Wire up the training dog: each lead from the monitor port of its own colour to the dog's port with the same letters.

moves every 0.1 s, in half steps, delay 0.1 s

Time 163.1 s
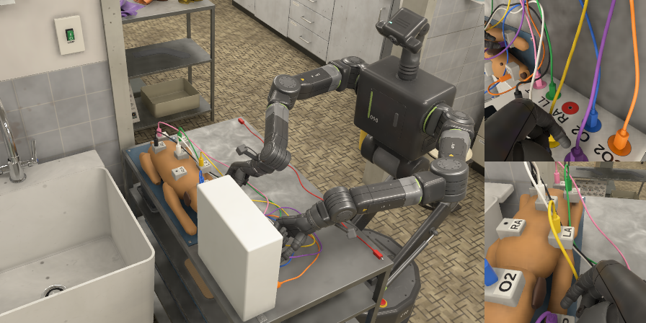C537 R500760565454584471463512592015t516526624i515568625m507543574r490541564l479539558e543706632 L533750485441552439544458421014t516473625i515432625m507455567r490458560l478460554e646701512

R520444563525480488500l500500501 L533468541501474507500i500501500r500502504l500501504
R509450580527476488500 L537466545502470508500m500500502
R504454589530476487500t500502500i500498500e478438565 L539464549502470508500t499498500i500503500m500500502r500499503l501500504e533442507
R502456592533476486500t500504499i500497499e490418563 L548470547502470508500t500494499i501504499r500499501l501500501e538462502
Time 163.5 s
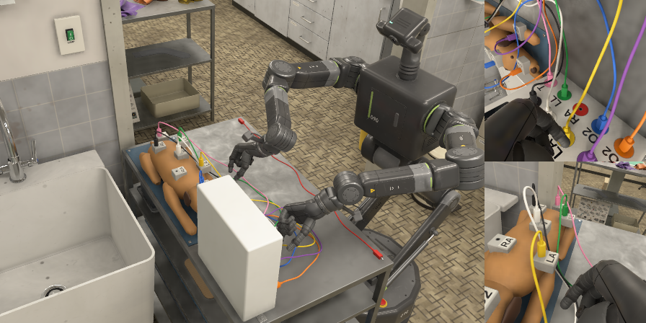C537 R504750579465592481451499587014t515526624i515568625m507543574r490541566l479539559e537696645 L541743493450550429560461430013t516473625i515432625m507457573r490461565l478461558e654688513

R505456591530476487500t501514497i502487497m500500498r500500498l500500498e503408561 L552480542502470508500t501486496i502512497m500500499r500499499l501499499
R505460591530476487500t501500500i500500501m499500500r500499500l501500500e510414558 L559496534503468511500t500500499i500501500m499499501r500500501l500500501
R504464593530478487500t501509498i501491498m500500499r500500499l500500499e508434561 L561506531501470510500t499504501r500500501l500500501
R504472598531478485500t500494502i499505502m500500501r500500501l500500501 L561516526501470510500t499507502
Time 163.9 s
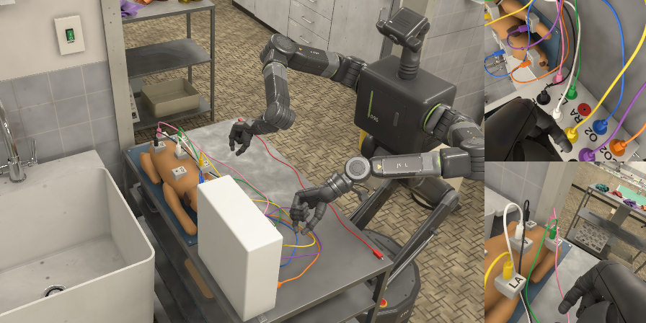C537 R505742598475597496436487576004t516533623i516562625m506543573r490540565l479539559e538679658 L552741500463548421576466444003t516466623i516439624m506457574r490460566l479461559e662687512

R504482598530478487500r500500501l500500501 L560520524501470510500
R504494598530476487500 L560522524501468510500
R504504598532476488500 L563522523502468508500
R505516599532476488500 L561522522502470508500
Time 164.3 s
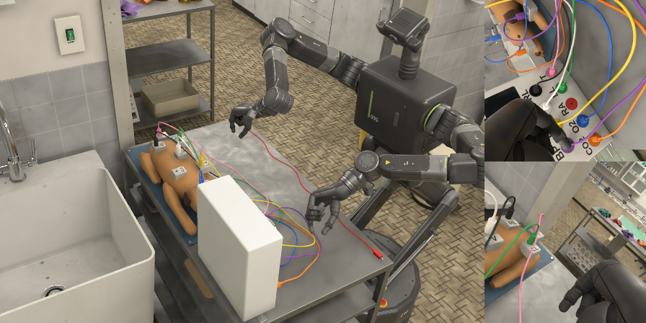C537 R506739618484598513423479560009t515529624i515564626m507543574r490540566l479539560e537675674 L565745505477547415588472461010t515471624i515436625m506456575r490460566l479461560e667692509

R505524596530478487500 L562524520501470510500
R506528592529478489500 L561524522501470510500e505516496
R506532592530476487500 L561524522501470507500e499510497
R506532592530476487500 L561522522501470507500e497510496
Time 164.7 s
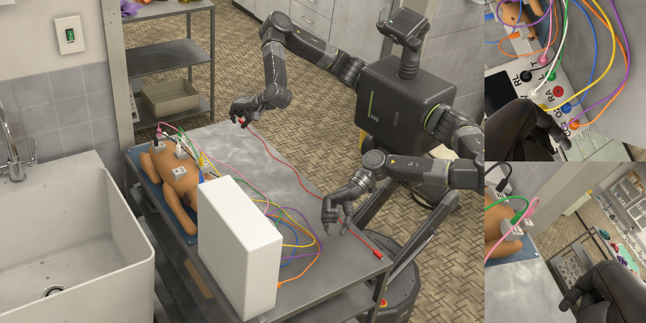C537 R507745638488594531413475542010t515529625i515564626m507543574r490540566l479539560e537676688 L578750509492547412596479480010t515471624i515436625m506456575r490460566l479461560e669696508

R505534594530476487500e501524569 L564524521501470507500e495518497
R505530594529476489500 L562522520501470510500e492516498
R506532592529478489500 L562524520502470508500
R506532592530478487500e509532571 L562524520501470507500
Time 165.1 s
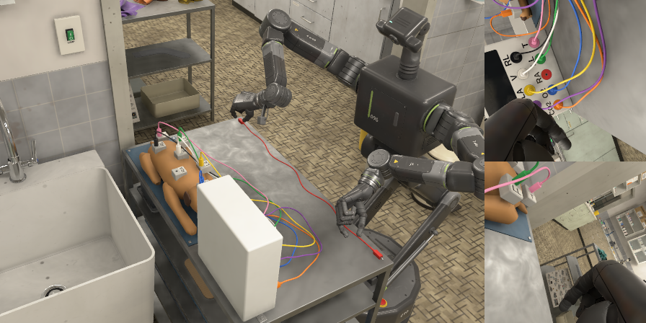C537 R508751658490587549405478521010t515529625i515564626m507543574r490540566l479539560e538681702 L591755513507548413599485500010t515471624i515436625m506456575r490460566l479461560e668700508

R507532591530476487500e510556585 L562522520501470507500
R508534593530476487500e517578598 L562524520500470509500
R507534595531476490500e528590599 L560526519502470508500
R508534593531476490500e541592600 L551528514502470508500
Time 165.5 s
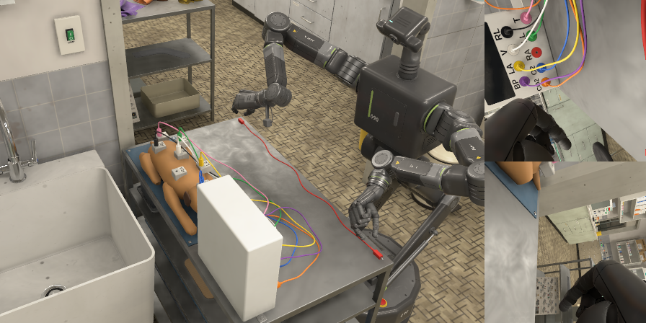C537 R509758677488576564401484501010t515529625i515564626m507543574r490540566l479539560e542695721 L604760517523550416597491521010t515471624i515436625m506456575r490460566l479461560e665704507

R508536586529476489500e549590593 L538534509502470508500
R505546562530476487500e535566558 L520542504501470507500
R501554535531478490500 L504542500500470509500
R500550509525480491500e492522493 L497536496501476507500e459518507
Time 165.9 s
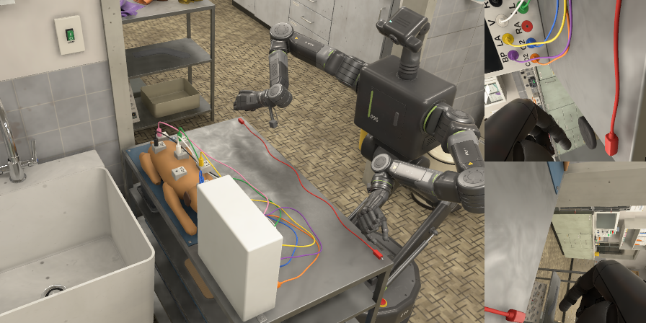C537 R510766693483563576402495482010t515529625i515564626m507543574r490540566l479539560e548708733 L611768519536552423591496540010t515471624i515436625m506456575r490460566l479461560e659711508

R498538499518486492500e491520491 L497526494502482505500e467494507
R501520498509492496500 Le478486506
hold
hold
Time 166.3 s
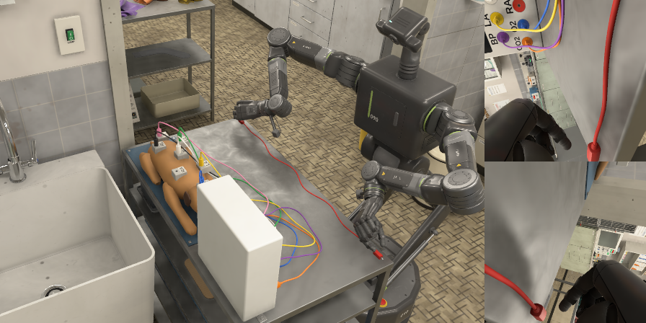C537 R510773694478554581404502473010t515529625i515564626m507543574r490540566l479539560e547711732 L611773518543554427587498550010t515471624i515436625m506456575r490460566l479461560e654710509

hold
hold
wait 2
R502498496 L502500496
hold
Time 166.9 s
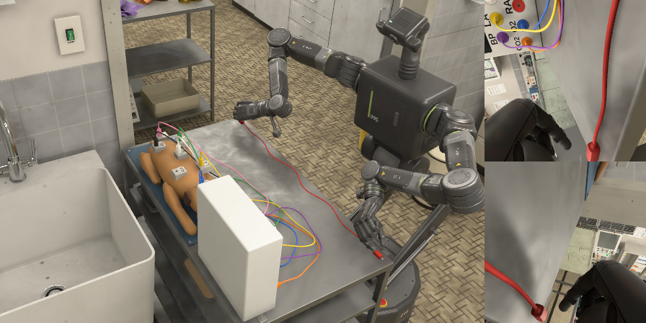C537 R510773694478555581404502473010t515529625i515564626m507543574r490540566l479539560e547711732 L611772518543554427587498550010t515471624i515436625m506456575r490460566l479461560e654710509

hold
hold
R503502499 L503506499
R503510499500498500500 L504512500
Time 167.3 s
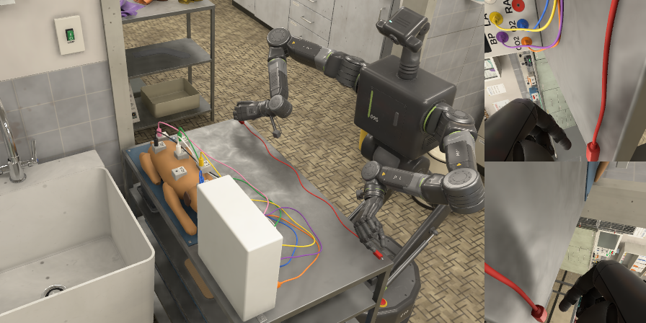C537 R510773693478555581404501473010t515529625i515564626m507543574r490540566l479539560e547711731 L611773518543554427587498550010t515471624i515436625m506456575r490460566l479461560e654711509

R504516500501494498500e504512502 L505520498
R504518500501494498500e504514505 L505524498
R504518500500494500500e503510504 L503524499
R503516499t499504500i500496500e499510497 L503518499502498501500t500496500i500502500
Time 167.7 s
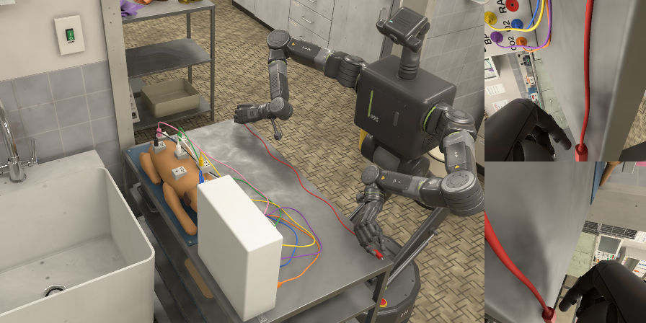C537 R510777693476555580405502470010t515529625i515564626m507543574r490540566l479539560e547713732 L612777518543554427587498550010t515471624i515436625m506456575r490460566l479461560e654713509

R501512498500498500500t499506500i500494500e500510500 L503514499t500494500i500504500
R501506498t500506500i501494500 L501508498i500504500
Rt500506500i501493500 Lt500495500i500504500
Rt501506498i501492498 Lt500499500i500505500
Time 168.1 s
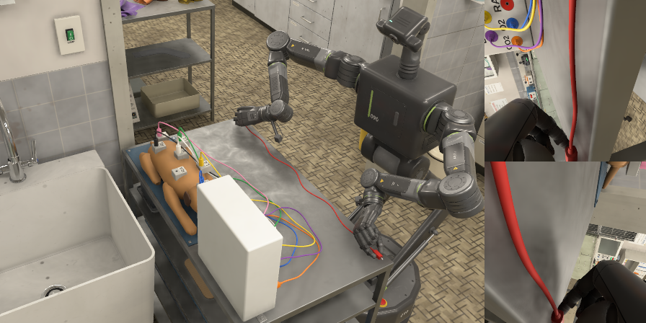C537 R510779693475555580405502469003t514533625i516560626m507543574r490540566l479539560e547714732 L612780518543555428586498551003t515466625i516439625m506456575r490460566l479461560e653714509

Rt502519493i503481492m500500498r500500498l500500498 Lt501495498i501505498
Rt504530486i506470484m500500497r500500497l501500497 Lt502482493i503517493m500500497r500500497l500500498
Rt505533484i507469483m500500497 Lt504470487i505526487
Rt505533484i507468483m500500497r500500497l501501497 Lt504467484i506529485m500500497r500500497l501500497
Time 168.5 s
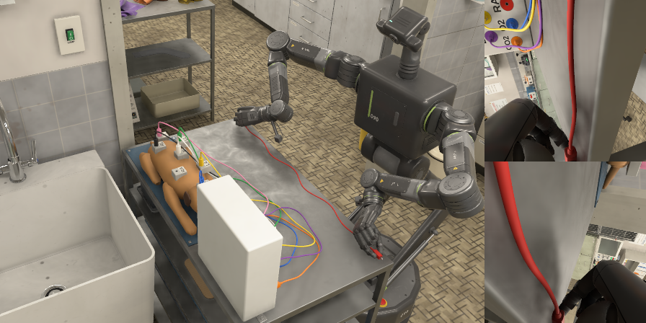C537 R510779693475555580405502469000t514535624i516558625m507543571r490540563l479539557e547714732 L612780518543555428586498551001t515464624i516441625m506456573r490460564l479461558e653714509

Rm500500497r500500497 Lt504468485m500500497r500500497l501499497
Rm500500497l500500498 Lm500500497r500500497
Rm500500497r500500497l500500498 Li506529485m500500497r500500497l500500498
R502490501 L502492501m500500497r500500497l500500498
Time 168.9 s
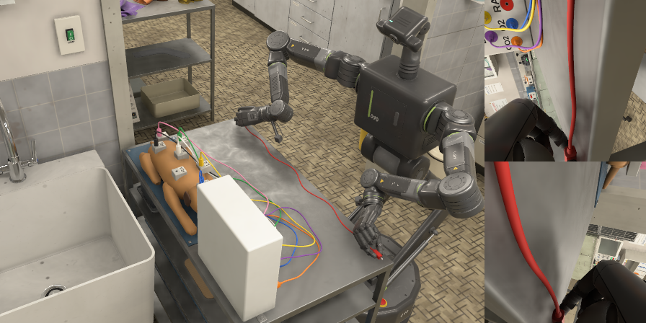C537 R510779693475555580405502469000t514536624i516558626m507544568r490540560l479540555e547714732 L612780518543555428586498551000t515464624i516441625m506455569r490460561l479460555e653714509

R502476501m500500497r500501497l500501498 L502482501
R500456496497500501500 L500466500499504497500m500500497r500499497l500499498
R496434486490502497500m500500497r500501498l500501498 L498450499498510495500
R484426466482502495500 L483446502499518490500t505469485m500500497l500499498
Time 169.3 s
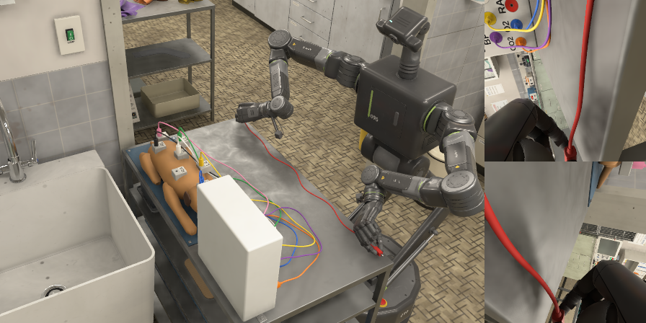C537 R510772692476557579405502469000t514536624i516558626m507544565r490541558l479541552e549713735 L611774518542553427588497548000t515464624i516441625m506455566r490459558l479459553e655711509

R471430441474504493500 L457452504496524486500m500500497r499499498
R459440421471504491500m500501499r499501499l500501499 L433464502495530484500e468460512
R453444411467504489500 L419474501496532482500e462462516
R454446409466504491500 L415480501496532482500m500500499r500498499l500499499e461470517
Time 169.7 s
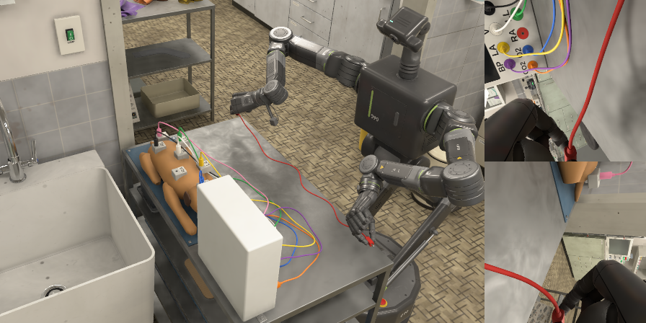C537 R502760677482573566404502471000t514536624i516558626m507544563r490542556l478542551e545708729 L599766518532547418595488530000t515463624i516441625m506455563r490458556l478459551e650703511

R458446411466506491500r500502499 L416480504495532484500e464474517
R458446411466504491500 L417480505495532484500e465474518
R457446412466504491500 L418480503495532484500
R455446412466504491500 L418480503496532482500
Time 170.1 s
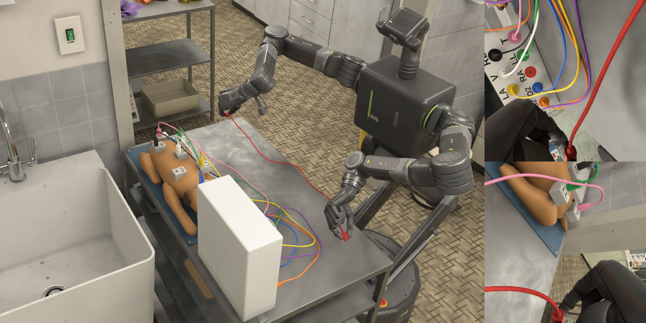C537 R493750659489587548403503474001t514536624i516558626m507545563r490543556l478542551e539702719 L581762519519541411597476510000t515463624i516441625m506455563r490457555l478458551e643698514

R457448412466504491500 L419480501496532482500
R457450412466504491500 L419480501497532485500
R455450412466504491500 L418478503497532485500e474480518
R453456411466504491500e482480438 L418478503495532484500e471478523
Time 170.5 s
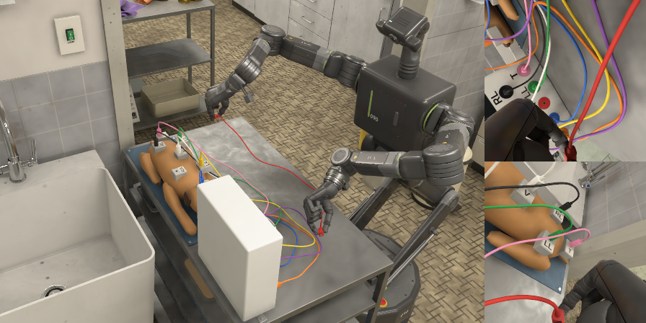C537 R484740640498596526403504476001t514536624i516558626m507545563r490543556l478542551e534698708 L563758519504537407593464489000t515463624i516441625m506455563r490457555l478458551e637694518

R450462411468504492500 L419478501496532482500e472480521
R448468412467506493500 L421482498496532482500e473486520
R447476409466506491500 L423486494497532485500e473490520
R443482409466504491500 L430496487497534485500e479498514
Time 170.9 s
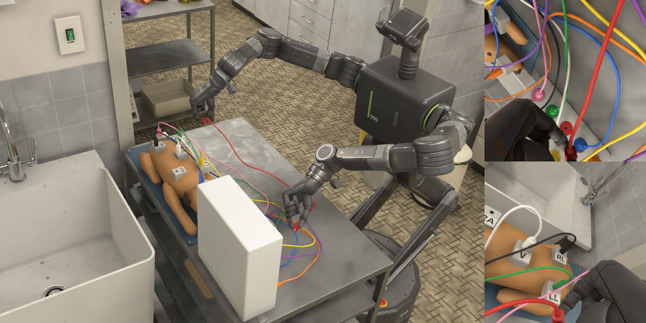C537 R473734620505600503402506479001t514536624i516558626m507545563r490543556l478542551e531696694 L545755519487535407583452471000t515463624i516441625m506455563r490457555l478458551e632690522

R442488411466504491500 L439508478496534482500
R440492410465504492500 L452520467496532482500
R442492411467506493500 L463526464495532484500
R447502414468506492500t506532485 L472530460495532484500t504468485i506530485
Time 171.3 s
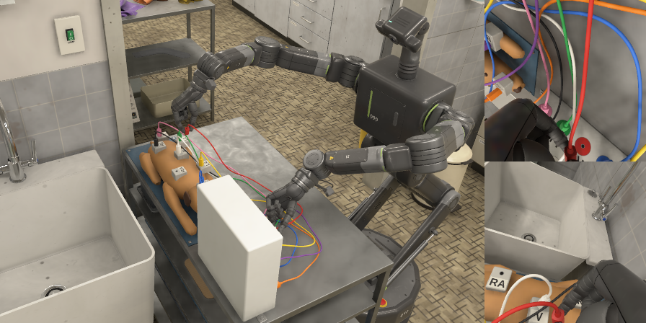C537 R460732601512597480402508480001t514536624i516558626m507545563r490543556l478542551e529698676 L533758514471535411568442455000t515463624i516441625m506455563r490457555l478458551e629692524

R460516419468506492500 L477532458496532482500e498532492
R477534433465504492500t505533484i507467482 L481534460496532482500e500534491
R495550447465506492500 L482534458496532482500e497536494
R506552464470506493500 L483528464495530484500e495532497
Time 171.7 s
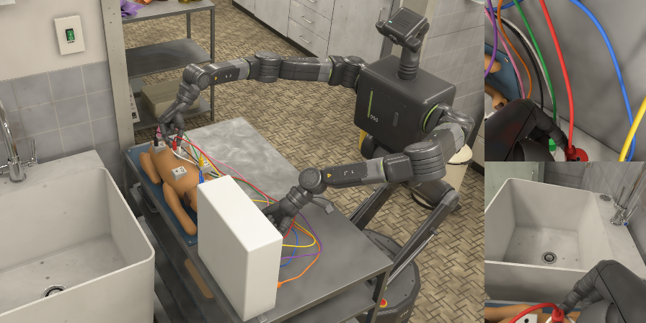C537 R455738586517589457402510481001t515536624i516558626m507545563r490543556l478542551e530705663 L528766505456537418549433444000t514463624i516441625m506455563r490457555l478458551e629698522

R510542478476504494500 L486522472497524489500e494528499
R509524487484502496500 L493512485497516494500e494524499
L498504492e496516500
Le497508501
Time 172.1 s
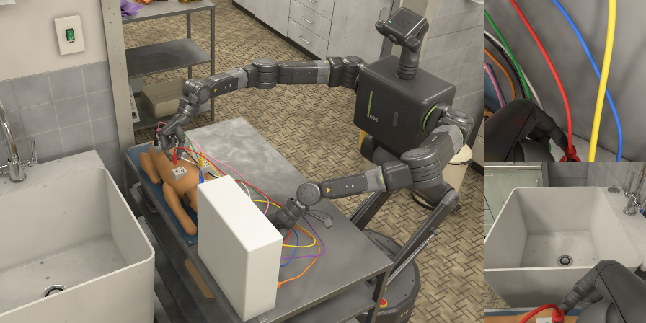C537 R456744582519582447402511482001t515536624i516558626m507545563r490543555l478542551e529710666 L525769502449538423538429440000t514463624i516441625m506455563r490457555l478458551e628702522

L504500500
hold
hold
hold
hold
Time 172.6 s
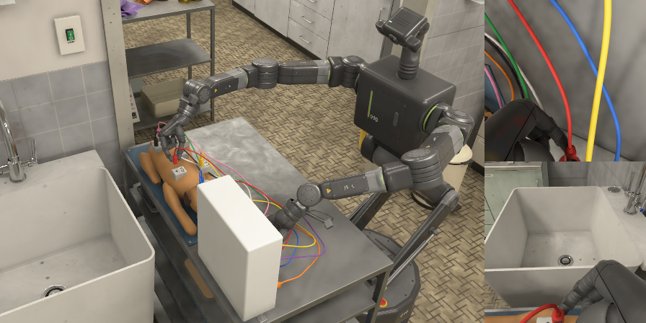C537 R456744582519583447402511482001t515536624i516558626m507545563r490544555l478542551e529710666 L525769502449538423538429440000t514463624i516441625m506455563r490457555l478458551e628703522

R504498500
L504498502
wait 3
R506498497 L498496499501500498500
R508500490 L493496496
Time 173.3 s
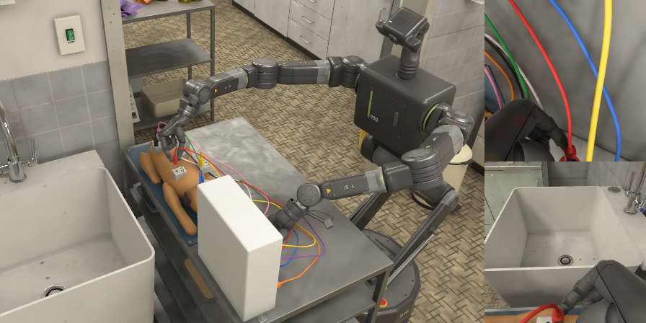C537 R456745582519583447402511482001t515536624i516558626m507545563r490544555l478542551e529710666 L525769502449538423538429440000t514463624i516441625m506455563r490457555l478458551e628702522

R509502484 L491498495501502498500
R509504480497500501500 L492498493
R509506484 L492496493
R507508492 L491496495
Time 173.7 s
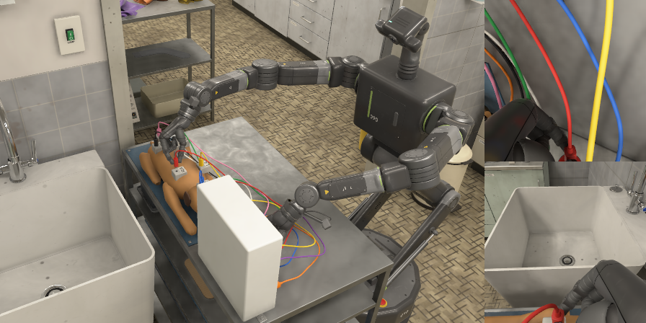C537 R457746578519582446402511482001t515536624i516558626m507545563r490544555l478542551e529711664 L523769500449539424536429439000t514463624i516441625m506455563r490457555l478458551e627704523

R503510499 L493496496501502498500
R502510501501500503500 L494496494502504496500
R506510501499500511500
R509508500498500517500
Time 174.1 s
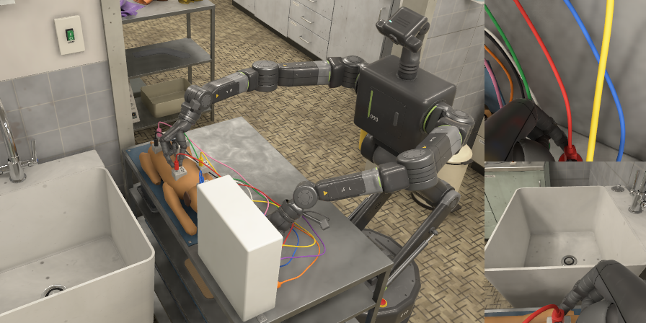C537 R457747578517582446402509482001t515536624i516558626m507545563r490544555l478542551e529712665 L522769500448541425534429438000t515463624i516441625m506455563r490457555l478458551e626705523

R508508502497500514500 L497496496
hold
hold
hold
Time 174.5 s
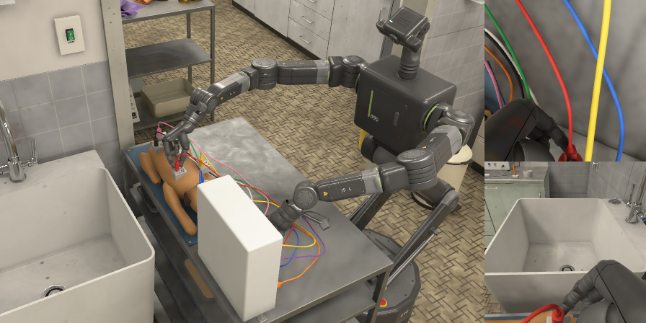C537 R458748578511582444402501482001t515536624i516558626m507545563r490544555l478542551e528713670 L522769500448541425534429438000t515463624i516441625m506455563r490456555l478458551e625705523

R499506497507500492500 L496496495
R497510496509500487500 L494496494
R500518496510500490500 L489496492
R502526496510500494500 L486496488503502499500
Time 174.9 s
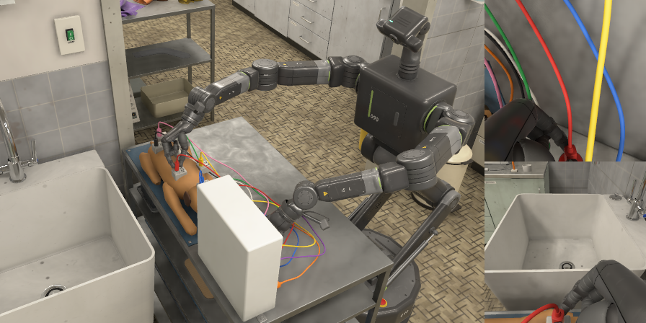C537 R457748578515583447402506482001t515536624i516558626m507545563r490544555l478542551e529712664 L522769500448541425534429438000t515463624i516441625m506455563r490456555l478458551e625706524

R504532497509498500500 L484494487502504496500
R504536497508498502500 L484496484502506496500
R505538496512500502500 L484498484499508502500
R504532493514500503500 L487498482497510505500
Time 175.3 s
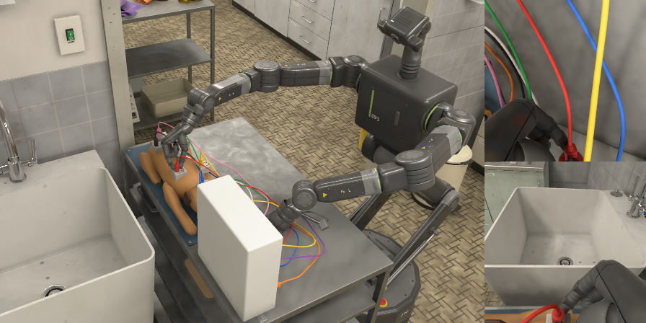C537 R457750578514585450402505482000t516536624i516558626m507545563r490544555l478542551e529712662 L521769500447543427530430436000t518463624i516441625m506455563r490456555l478458551e624708524

R505532496506500506500 L489496483501506498500
R507532499494498506500 L489494487506500489500
R504534502490498497500 L485494490506490489500t502469485i506532484
R501534503492500486500 L486494492502484496500
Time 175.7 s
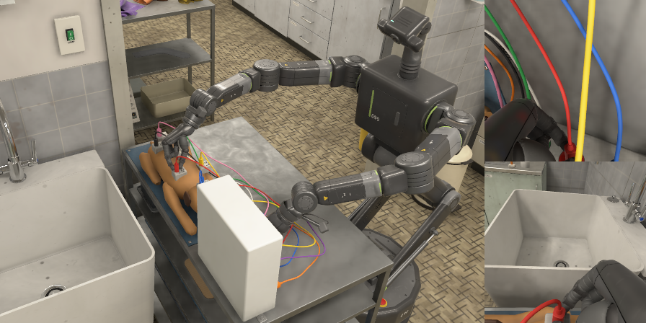C537 R458750578509585449402500482000t516537624i516559626m507545563r490544555l478542551e529713666 L520769499446546430526430434000t518462624i516440625m506455563r490456555l478458550e622709525

R499532497503500486500 L487498491496488507500e488488509
R501530494513500489500 L490500490493498512500
R503526495 L494500490
R503524495507500499500 L496498491499502502500
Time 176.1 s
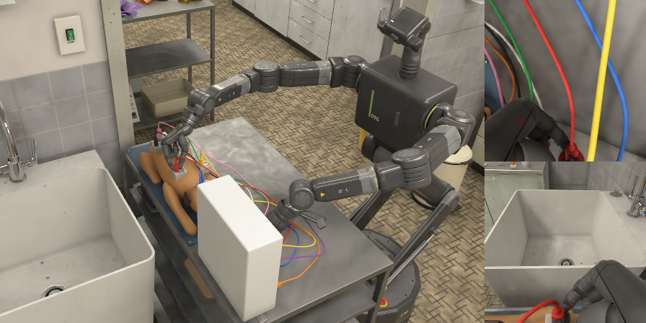C537 R457750578515585449402506482000t516536624i516558626m507545563r490544555l478542551e529713663 L520769499448543426532430437000t518463624i516441625m506455563r490456555l478458550e623707525

R502516496504498497500 L498498495499498502500
R501506498501500494500 L503500499498496504500
R501496498500500491500 L506500501498496504500
R503490499499500493500 L510500503498496504500
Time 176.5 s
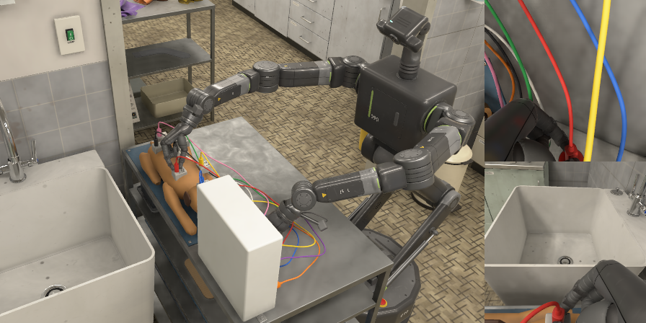C537 R457750578516585449402508482001t515536624i516558626m507545563r490544555l478542551e529712662 L520769499448542426533430437000t517463624i516441625m506455563r490456555l478458550e624705524

R502492501 L508498502
R504494502 L504498500
R504496500
hold
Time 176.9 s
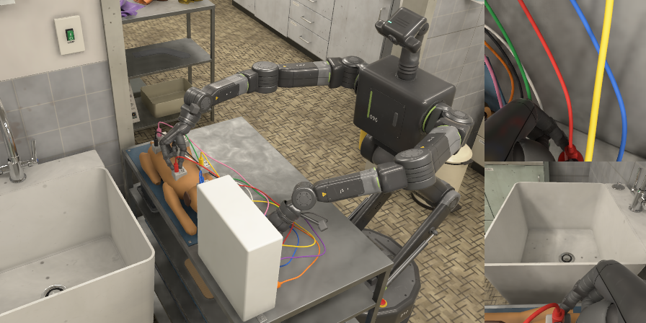C537 R457750578519584449402511482001t515536624i516558626m507545563r490544555l478542551e529712662 L521769499448540425535430438000t516463624i516441625m506455563r490456555l478458550e625704524

hold
R504498500t502518494i503482493 L503498499t503471487i506529486m500500501r500501501l500501501
Rt500499500i500499500 L501498498t501486494i503515494m500501505r500500503l501502504
Ri500501500 Lt499504499i500499499m500501510r500503508l501502507
R504498502t500499500i500501500 L503496499t499511500i499492500m500500507r500503510l501501505
R504496502t500499499i500501499 L504496502t499512500i499492500m500500504r500502509
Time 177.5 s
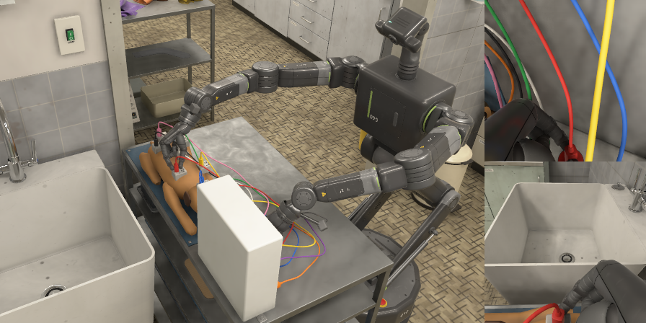C537 R457749578518584449402511482004t514533624i516560626m507545563r490544555l478542551e529712662 L521769499448541425535430438002t516465623i516439625m506457569r490459560l479460555e625704524

R503494504t501498499i500502499 L506496506t500509501i499493500m500500503r500500506l500500502
R501486507t500492500i499508499m500500502r500498504l500499503 L509494512t500503501i500498501m500500504r500500504
R499478513t500493501m500499507r500499504 L515488522m500499504l500500502
R497468519t500495501i499505500m500500505r500498507l501498506 L525476539t500499500i500502500m500499504
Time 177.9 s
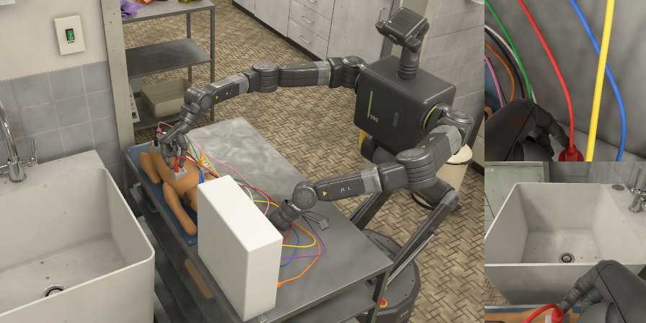C537 R457748578519584449402511482011t515529624i515565625m507545564r490542557l478541552e529711663 L522768500448540425535430438016t515475624i515431626m506457573r490460568l478460558e626703523

R495458525m500500503r500499504l500499503 L534464550t500499500r499500500l500501501e519456494
R500450530i500499500m499499504r500500503l500500503 L540450556r500500498e523446496
R509448530r500500502l500500502 L543438558m500500499
R520448529m500499504r500500502 L550434559m500500498
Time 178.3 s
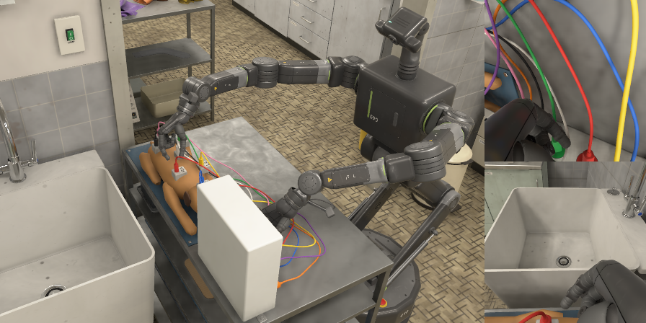C537 R456740583519584449402511482015t515526625i515568625m506543570r490541563l478540557e529707667 L528760511448540425535430438014t515474624i515433625m506456577r490460567l478461559e632692522

R532448529t500503500i500498500m500501503r500499503l501499503 L554440559t500497500i500502500
R539448528t501505499i501497500l501499502 L562448554t501492498i501507498m500500498r500500499
R545448527t501515496i502487497m500501499r500499500l501500500 L567456553t500498500i500501500m500500499e541460495
R546448525t500501500i500499500m500500501r500500501l501500500 L575466550t501491498i501507498m500500499e546462495
